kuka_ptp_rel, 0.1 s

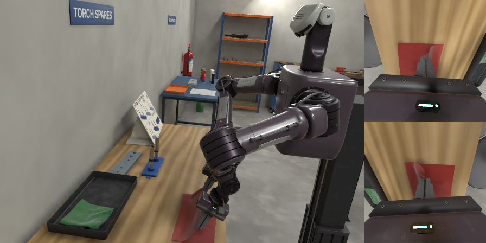R joints 76 38 -126 117 -42 -51 67, 364 -135 71, 39 1 -92, -92 2 -39, 3. L joints 77 32 -127 115 -45 -50 72, 367 118 69, 39 0 -92, 92 -1 39, 3. Torso joints 879. Base. Camera 354 1048 775, 11 -94 -32, -99 -14 7

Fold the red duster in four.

R: PTP_REL {A1 -2.45, A2 0.02, A3 -1.30, A4 -0.78, A5 4.97, A6 -2.13, A7 -3.71}
R: GRIP(0.0)
L: PTP_REL {A1 -2.20, A2 -0.50, A3 -1.34, A4 -0.71, A5 3.65, A6 -2.73, A7 -2.47}
L: GRIP(5.0)
SET_torso({t1 2.1})
